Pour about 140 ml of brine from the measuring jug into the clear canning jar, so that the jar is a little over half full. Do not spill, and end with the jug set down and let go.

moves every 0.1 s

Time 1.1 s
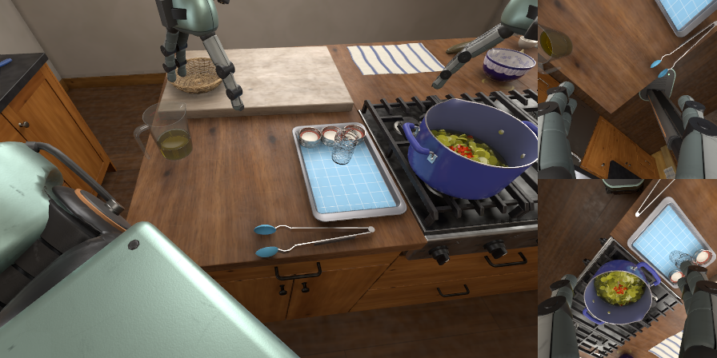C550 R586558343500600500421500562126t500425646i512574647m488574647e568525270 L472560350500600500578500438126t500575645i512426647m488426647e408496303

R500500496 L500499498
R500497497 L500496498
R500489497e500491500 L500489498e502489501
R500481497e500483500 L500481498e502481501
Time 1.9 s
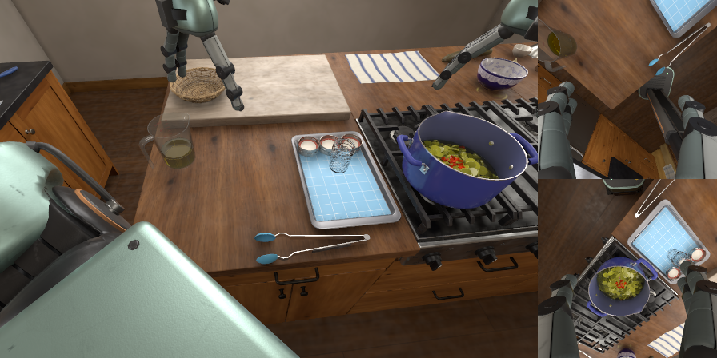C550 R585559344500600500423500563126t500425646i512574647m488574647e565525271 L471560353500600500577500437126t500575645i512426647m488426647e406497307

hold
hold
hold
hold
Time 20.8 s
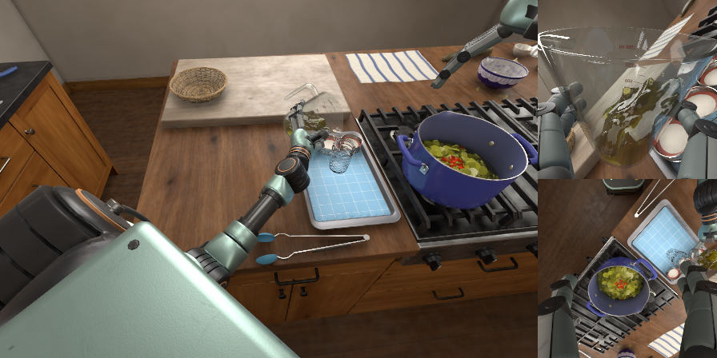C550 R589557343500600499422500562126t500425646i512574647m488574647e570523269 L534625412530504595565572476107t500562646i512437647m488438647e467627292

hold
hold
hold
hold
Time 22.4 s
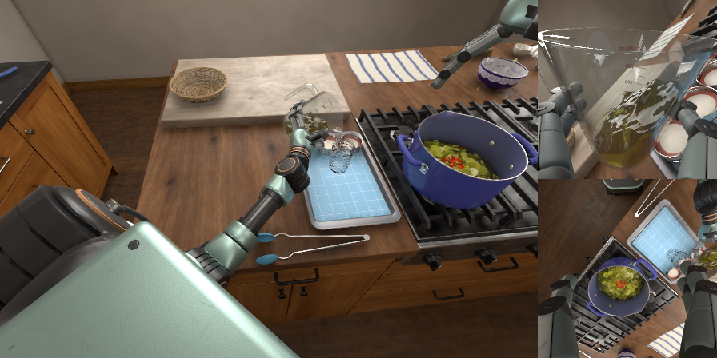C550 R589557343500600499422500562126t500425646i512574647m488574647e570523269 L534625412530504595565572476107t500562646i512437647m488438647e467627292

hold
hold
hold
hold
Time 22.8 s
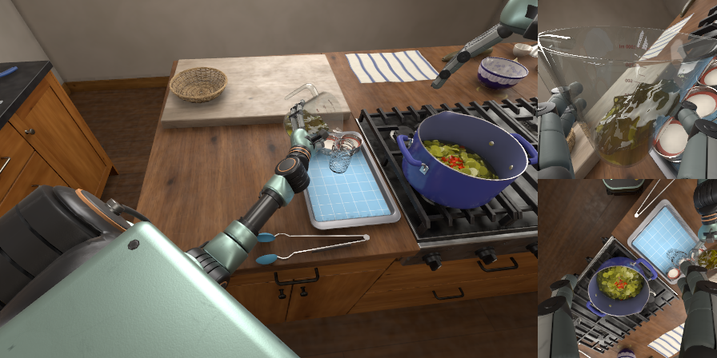C550 R589557343500600499422500562126t500425646i512574647m488574647e570523269 L534625412530504595565572476107t500562646i512437647m488438647e467627292

hold
hold
hold
hold
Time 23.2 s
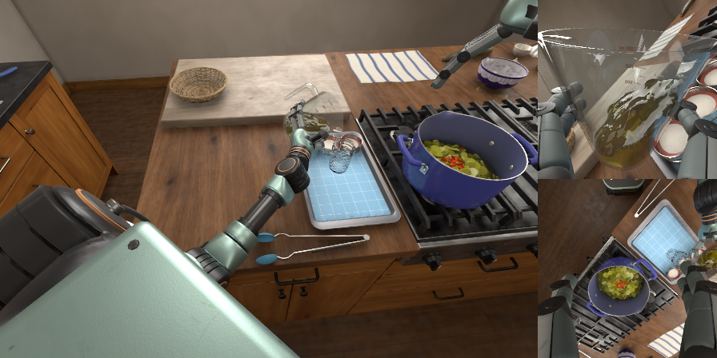C550 R589557343500600499422500562126t500425646i512574647m488574647e570523269 L534625412530504595565572476107t500562646i512437647m488438647e467627292

hold
hold
hold
hold
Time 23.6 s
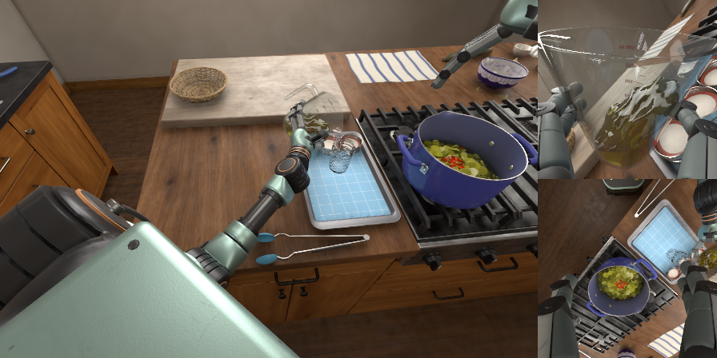C550 R589557343500600499422500562126t500425646i512574647m488574647e570523269 L534625412530504595565572476107t500562646i512437647m488438647e467627292

hold
hold
hold
hold
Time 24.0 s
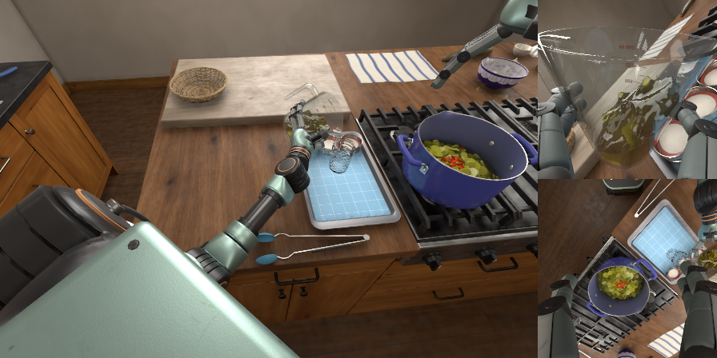C550 R589557343500600499422500562126t500425646i512574647m488574647e570523269 L534625412530504595565572476107t500562646i512437647m488438647e467627292

hold
hold
hold
hold
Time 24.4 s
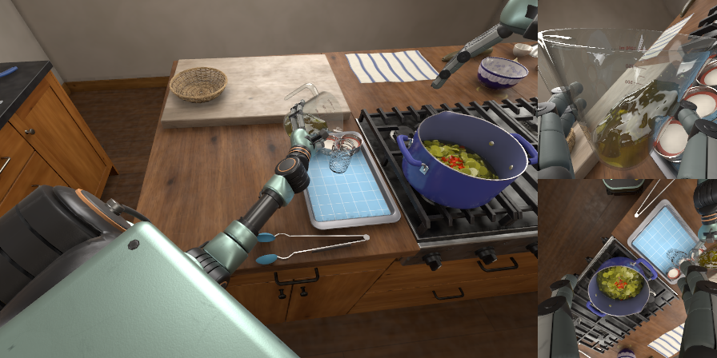C550 R589557343500600499422500562126t500425646i512574647m488574647e570523269 L534625412530504595565572476107t500562646i512437647m488438647e467627292

hold
hold
hold
hold
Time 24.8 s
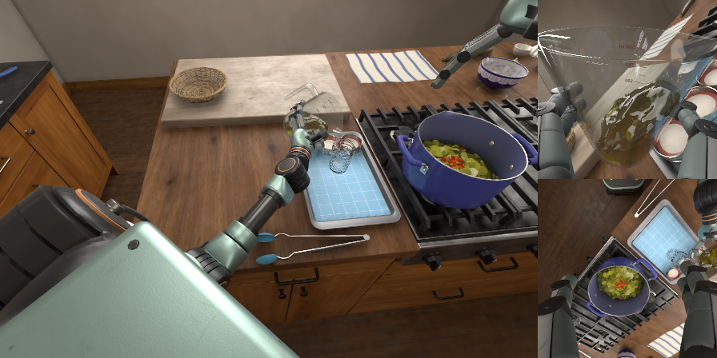C550 R589557343500600499422500562126t500425646i512574647m488574647e570523269 L534625412530504595565572476107t500562646i512437647m488438647e467627292

hold
hold
hold
hold
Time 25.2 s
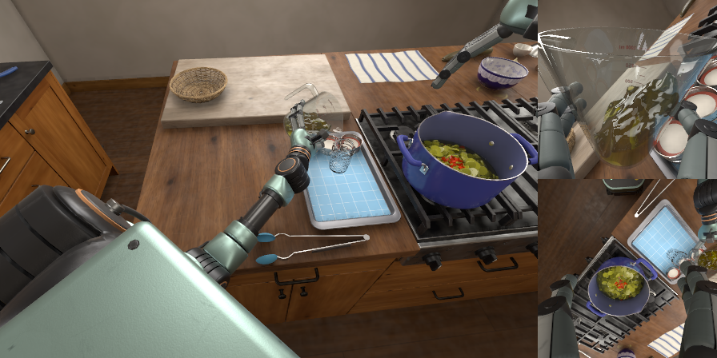C550 R589557343500600499422500562126t500425646i512574647m488574647e570523269 L534625412530504595565572476107t500562646i512437647m488438647e467627292

hold
hold
Lt500464499i500532501m500531500
Lt500467500i500530501m500528501
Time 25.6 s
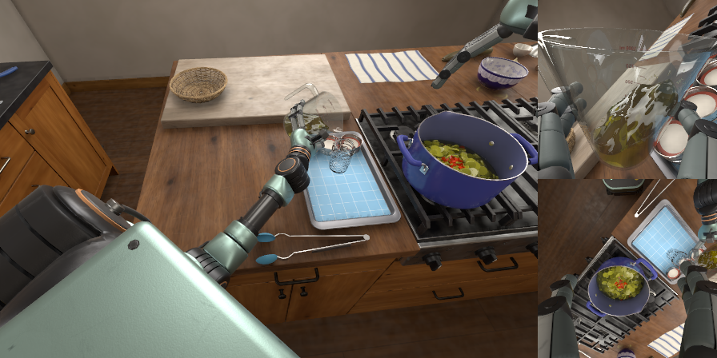C550 R589557343500600499422500562126t500425646i512574647m488574647e570523269 L534625412530504595565572476107t500562646i512437647m488439647e467627292

Lt500469500i500528501m500526501
Lt500470501i500525501m500524501
Lt500471502i500524502m500522502
Lt500472502i500523502
